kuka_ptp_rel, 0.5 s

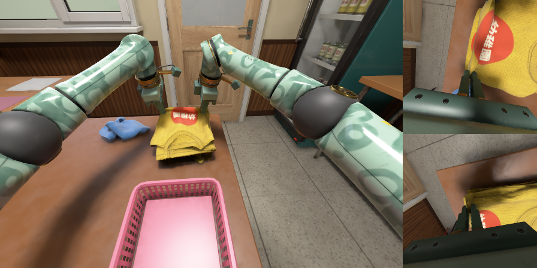R joints 114 5 -79 43 -131 101 -84, 759 -65 97, 25 12 -96, -97 1 -25, 7. L joints 110 7 -66 46 103 -108 -22, 764 87 103, 27 -12 -96, -96 1 -27, 4. Torso joints 115. Base. Head -6 40. Camera 265 -8 391, 76 -8 -64, -10 -99 0

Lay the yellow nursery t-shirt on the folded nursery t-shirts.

R: PTP_REL {A1 -3.66, A2 -1.25, A3 3.77, A4 -2.35, A5 -4.21, A6 -3.50, A7 -0.30}
R: GRIP(5.4)
L: PTP_REL {A1 -1.82, A2 -1.48, A3 -0.19, A4 -3.85, A5 -4.53, A6 5.89, A7 -5.15}
L: GRIP(0.0)
